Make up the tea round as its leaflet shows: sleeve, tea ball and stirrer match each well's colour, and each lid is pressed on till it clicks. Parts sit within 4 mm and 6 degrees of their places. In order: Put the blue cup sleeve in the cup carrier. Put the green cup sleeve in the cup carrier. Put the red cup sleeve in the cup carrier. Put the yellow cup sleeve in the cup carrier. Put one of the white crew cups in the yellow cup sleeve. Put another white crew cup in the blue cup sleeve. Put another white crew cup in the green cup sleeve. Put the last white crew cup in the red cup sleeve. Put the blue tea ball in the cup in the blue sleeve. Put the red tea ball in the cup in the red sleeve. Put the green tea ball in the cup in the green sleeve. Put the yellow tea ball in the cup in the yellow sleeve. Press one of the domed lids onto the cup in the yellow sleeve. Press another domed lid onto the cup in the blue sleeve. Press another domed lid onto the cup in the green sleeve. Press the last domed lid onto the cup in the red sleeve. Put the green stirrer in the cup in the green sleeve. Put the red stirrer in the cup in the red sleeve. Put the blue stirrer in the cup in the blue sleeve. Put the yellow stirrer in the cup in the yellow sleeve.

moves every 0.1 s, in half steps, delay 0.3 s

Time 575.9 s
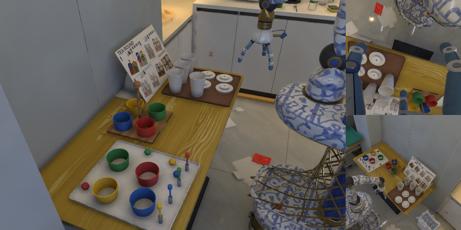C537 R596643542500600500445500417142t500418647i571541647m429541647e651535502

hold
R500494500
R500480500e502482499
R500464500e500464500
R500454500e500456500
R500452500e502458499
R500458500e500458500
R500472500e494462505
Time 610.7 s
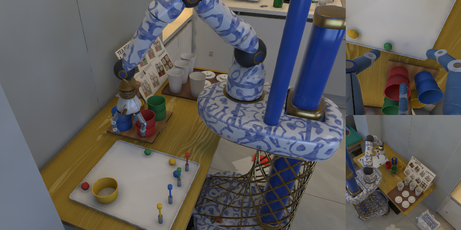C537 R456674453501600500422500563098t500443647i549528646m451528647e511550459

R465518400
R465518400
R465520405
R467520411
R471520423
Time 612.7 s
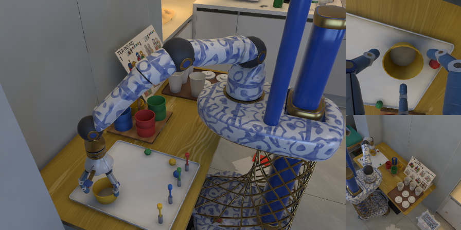C537 R440693406500600500422500563100t500442647i550529646m450529647e502587435

hold
R500500500
hold
Rt500504500i497498500m502498500
Rt500509500i492496500m507496500
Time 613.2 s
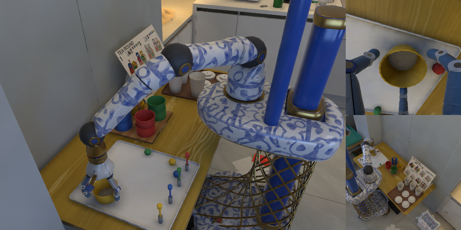C537 R440697406500600500422500563100t500442647i550529646m450529647e501589435

Rt500512500i489494500m510494500
Ri489494500m511494500
Rt500505500i495497500m505497500
Rt500501500i498499500m502499500
Rt500504499i493496499m507496499
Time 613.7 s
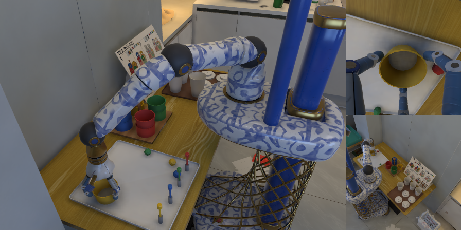C537 R440697406500600500422500563081t500452647i542524646m457525647e501589435

Rt500508499i489494499m511494499
R501496502t500509499i488493498m512493498
R501480502
R500460503500502500500
R496444511500506500500
R490434523500510500500e511456507
R484434547500514500500
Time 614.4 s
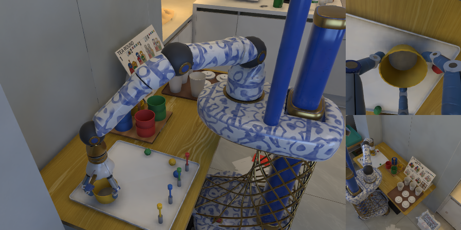C537 R440694406500600500422500563079t500453647i541523646m458524646e502586435

R477438567500516500500
R471448588502518499500
R465460597500520497500
R465470603499522498500
R464478606500524500500
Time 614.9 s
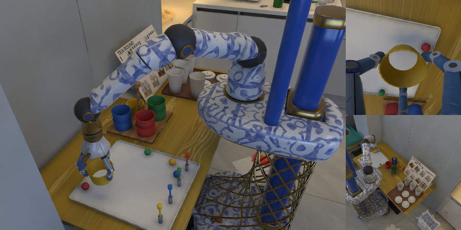C537 R435677418499600500430500571079t500453647i541523646m459523646e503573442

R467482606502524499500
R468486608502524499500
R477486611501524502500
R485486612501526502500
R497486611500526500500
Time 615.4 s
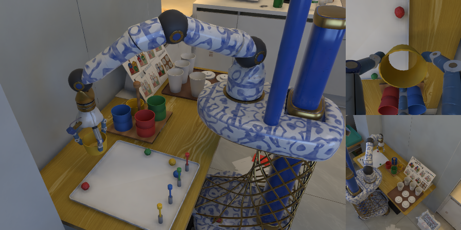C537 R426671446500600500447500585079t500453647i541523646m459523646e497571455

R505488611500526500500
R516486613500524500500
R525484611502524499500
R534484606502524499500
R544488603500526500500
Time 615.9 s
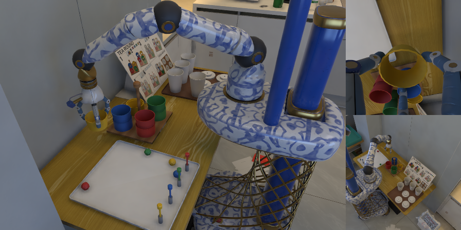C537 R424667476499600500468500595079t500453647i541523646m459523646e496566469

R552488599500524500500e516470533
R556488599502522499500
R556496596502522499500
R559504596502522499500
R557516587500520500500
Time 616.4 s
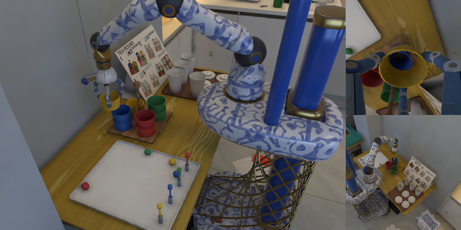C537 R435664504499600500490500600079t500453647i541523646m459523646e500557479

R555528574500518500500
R544542555502514499500
R530550535502512499500
R519548518500508500500
R511536507500506500500
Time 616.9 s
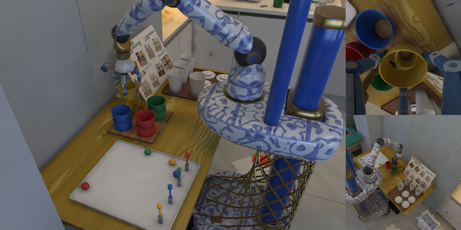C537 R449668527499600500509500600079t500453647i541523646m459523646e501556489

R506520501
hold
hold
hold
hold
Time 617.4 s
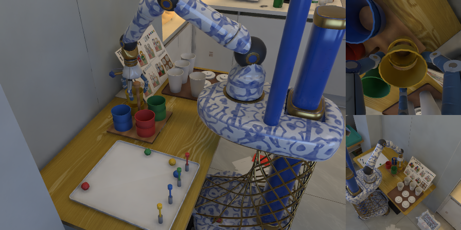C537 R453677531500600500515500599079t500453647i541523646m459523646e499559492

R499508498
R499518498m510493499
R499524498
R500526500
R498524501
R498518501
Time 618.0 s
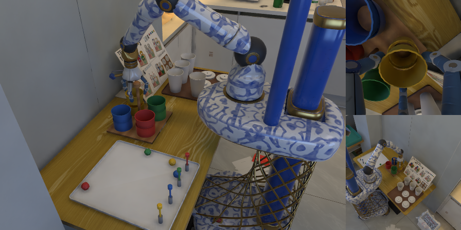C537 R453681530500600500515500599079t500453647i540523646m458523646e497561492

R500510500
hold
hold
Rt500504500i495497500m506497500
Rt500501500i500500501m500500501
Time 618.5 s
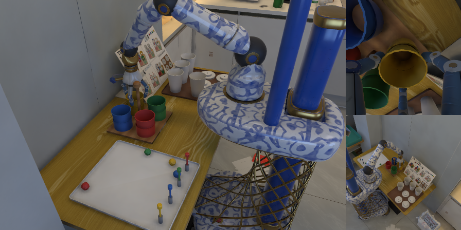C537 R453684531500600500515500599079t500452647i540523646m458523646e496563493

Rt500499500i501500500m499500500
Rt500498500i501501500m499501500
Rt500497500i501501500m498501500
Rt500497500i502501500m498501500
Rt500493500i507504500m494504500
Ri507504500
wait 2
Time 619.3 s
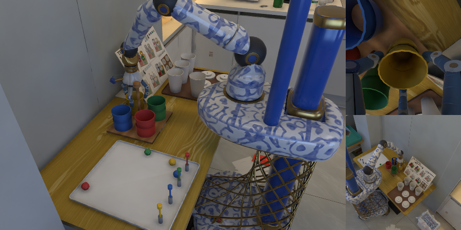C537 R453685531500600500515500599085t500449647i543525647m455525647e496564493

R500490500
R500472500m500501500
R499454498
R497440500
R494428505
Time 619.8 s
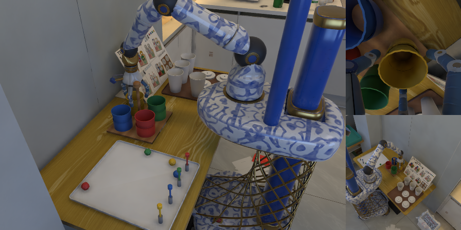C537 R453683531500600500515500599097t500444647i549528647m451528647e497562493

R497418513
R512428531
R538456560
R557482580
R563498588e512494544
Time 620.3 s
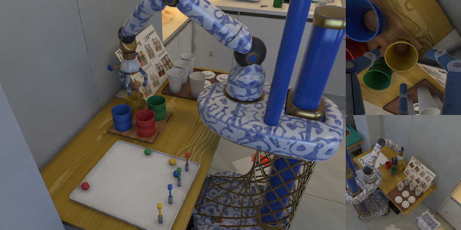C537 R452665532499600500515500599097t500443647i549528647m451528647e504552491

R565502587
R566504585
R566504585500496500500
R565504587500490500500
R565504587500486497500
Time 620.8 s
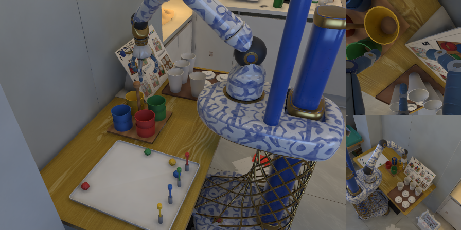C537 R467661554499600500515500599097t500443647i549528647m451528647e508550504

R566504585502484499500
R566504585500482500500
R566502585500482500500
R566504585502482499500
R565504584502480499500
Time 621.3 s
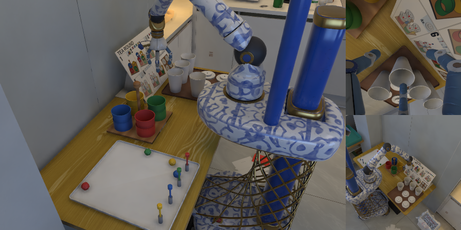C537 R485663577500600500503500600097t500443647i549528647m451528647e514552520

R565504587502480499500
R565502587500480500500
R565502584500480500500
R565504584502482499500
R564504582503484500500
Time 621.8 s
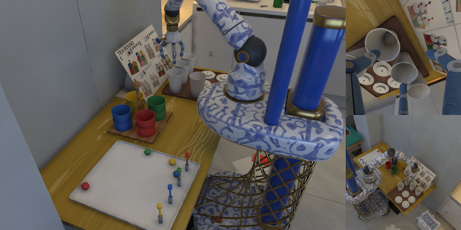C537 R502664601500600500485500599097t500443647i549528647m451528647e523558537

R559504576501484502500
R551506567500486500500
R542512556502490499500
R531520542503492500500
R519526526503494500500
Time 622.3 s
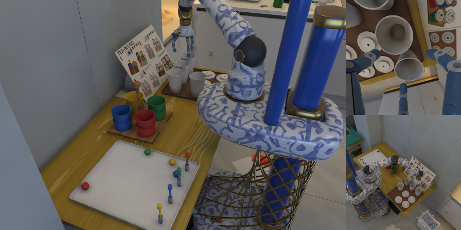C537 R519665623500600499469501595097t500443647i549528647m451528647e533570552

R507522512
R503512503
hold
hold
hold
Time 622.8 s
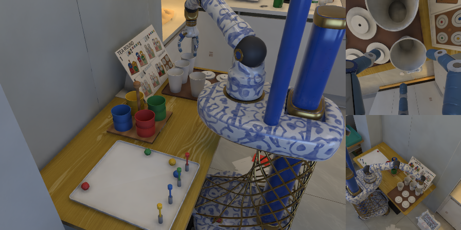C537 R524670631500600500464500593097t500443647i549528647m451528647e536577556

hold
R490504500
R483510501
R481518502
R486526501
R493530501
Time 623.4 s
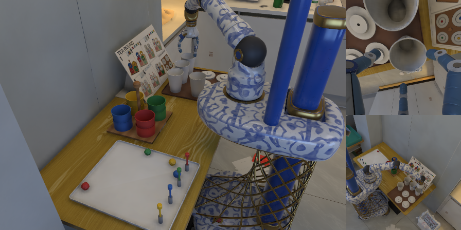C537 R523671631500600500464500593097t500443647i549528647m451528647e535578556

R497530500
R500526500
R502520499
R500510500
hold
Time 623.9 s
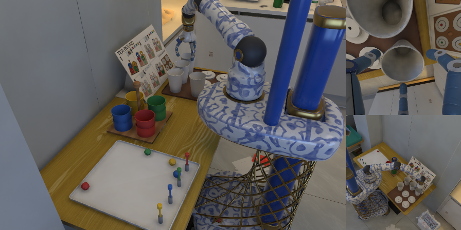C537 R521678631500600500464500593097t500443647i549528647m451528647e534583558

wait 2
Rt500505500i495497500m504497500
Rt500511500i490495500m509495500
Rt500511500i490494500m510494500
Rt500509500i491495500m509495500
Rt500499500i499500500m501500500
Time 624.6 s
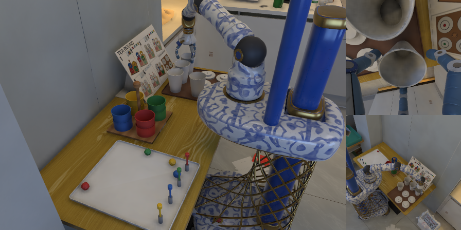C537 R521680631500600500464500593093t500446647i547527647m453527647e534584558

Rt500502499i497498499m503498499
R500490500e495498497
R500472500e495488494
R500452500500502500500
R500436500500504500500t500502500
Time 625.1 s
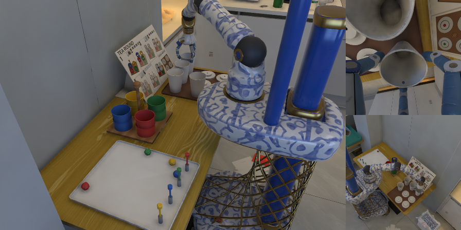C537 R521679631500600500464500593080t500452646i541524646m458524646e534583558

R499420498500506500500
R500406497498508501500i497499500
R494400489497510500500
R486400476499512498500
R469416455500514500500
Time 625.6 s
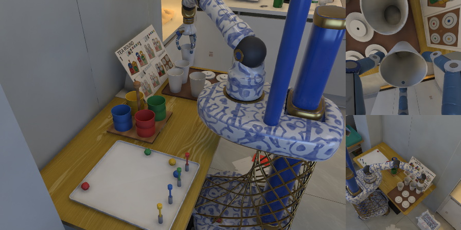C537 R520661631499600500468499595080t500452646i541523646m458524646e535573554

R454444430500514500500
R442472416499514498500
R437490409497514500500
R436500408498514501500
R436504408500514500500
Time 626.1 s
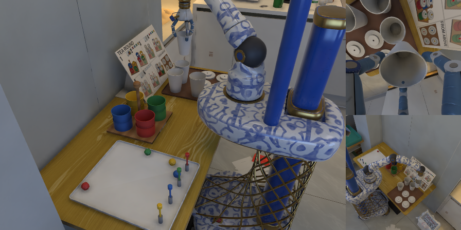C537 R511642617500600501480499598080t500452646i541524646m458524646e530557540

R436504408499514498500i497498500m503499500e469472435
R436504408497514500500e471476439
R436504408498514501500
R436504408498516501500
R437504409498516501500
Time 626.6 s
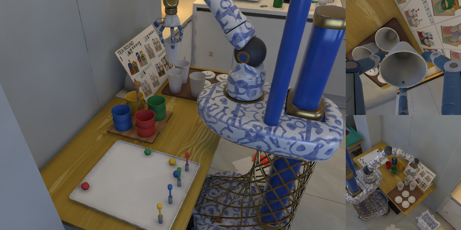C537 R494643592500600501493499600079t500453646i541524646m458524646e522547523

R436504408497514500500
R436504408499514498500
R436504408500514500500
R438504406498512501500
R436504408498512501500
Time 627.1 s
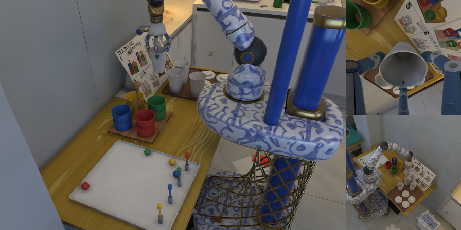C537 R477644566500600500507500600079t500453646i541523646m459524646e518543507

R439504411498512501500
R442506416500510500500
R448510426500508500500
R455514438498508501500i498498500m502499500
R467518452498506501500
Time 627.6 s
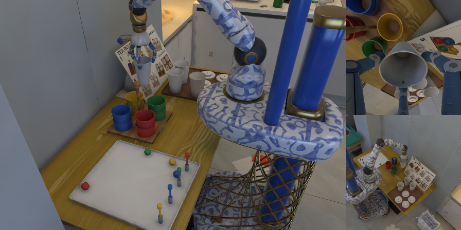C537 R461646542500600500519500598079t500453646i541523646m459524646e513543494

R479524468
R489520483500502500500
hold
hold
hold
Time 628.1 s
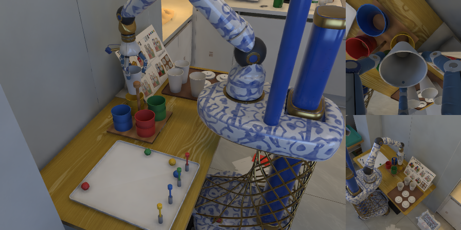C537 R453651530500600500523500597079t500453646i541523646m459524646e509546489

R500500500
R500502500
R500512500
R499524498501500502500
R497534500
R500542500
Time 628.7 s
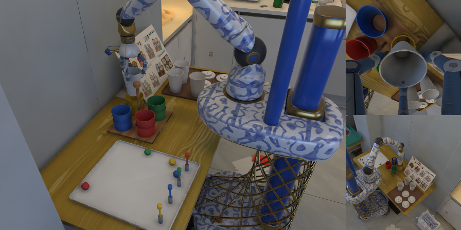C537 R453651530500600500523500597079t500453646i541523646m458524646e509546489

R500550500
R500556500
R500558500e474532500
R501556502e477530500
R500548500e481526505
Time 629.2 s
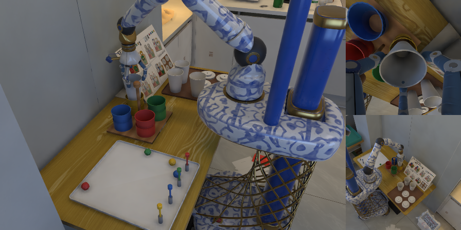C537 R453663530500600501523500597079t500453646i541523646m458524646e504552491

R500540500e485520507
R500530500e489516506
R500522500i496499500m502498500e493512503
R500512500e497506503
Re498502501
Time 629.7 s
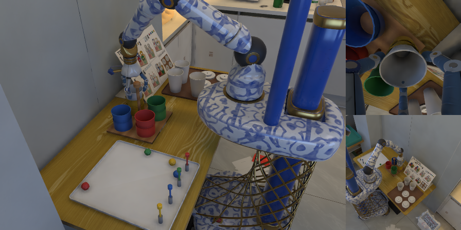C537 R453676530500600501524500597079t500453646i541523646m458524646e499559492

Ri498499500
hold
Rm501499500
Rt500501500i499500500
Rt500499500i501500500m499500500
Rt500498500i501501500m499501500
Rt500497500i502501500m498501500
Rt500497500i502501500m497502500
Rt500495500i506503500m495503500
Rt500493500i507504500m494504500
